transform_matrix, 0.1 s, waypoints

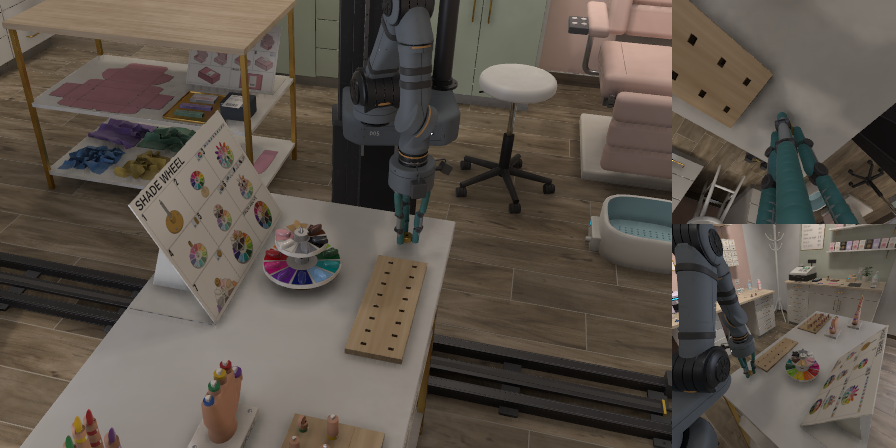R 431 43 33, 0 0 -100, -38 -93 0, 25. Base. Camera 1769 -139 985, -82 1 -57, 1 100 1
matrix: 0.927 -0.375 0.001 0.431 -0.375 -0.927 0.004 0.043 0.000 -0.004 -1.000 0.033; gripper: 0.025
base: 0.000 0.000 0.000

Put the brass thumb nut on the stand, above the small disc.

matrix: 0.972 -0.235 -0.002 0.439 -0.235 -0.972 0.005 0.024 -0.003 -0.005 -1.000 0.059; gripper: 0.001
